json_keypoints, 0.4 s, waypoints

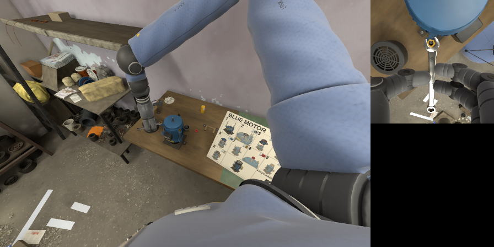R 613 -6 174, 0 0 -100, -100 5 0, 3, tips 0 -14 159, 15 12 161, -15 12 161. Base. Head -20 49. Camera 129 -31 710, 62 -22 -76, -34 -94 0
{"arm": {"points": [612.2, -5.8, 293.8, 624.3, -6.1, 173.8, 601.0, -4.9, 173.7], "thumb": [0.0, -13.8, 159.1], "index": [15.2, 11.7, 160.5], "middle": [-15.2, 12.4, 161.1]}, "base": [0.0, 0.0, 0.000], "head": [-0.345, 0.855]}

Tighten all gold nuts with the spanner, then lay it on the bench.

{"arm": {"points": [618.4, -5.5, 294.5, 628.6, -6.0, 174.5, 608.7, -4.2, 174.5], "thumb": [0.0, -11.5, 157.3], "index": [15.2, 7.5, 158.6], "middle": [-15.2, 8.7, 159.5]}, "base": [0.1, 0.0, 0.000], "head": [-0.343, 0.853]}
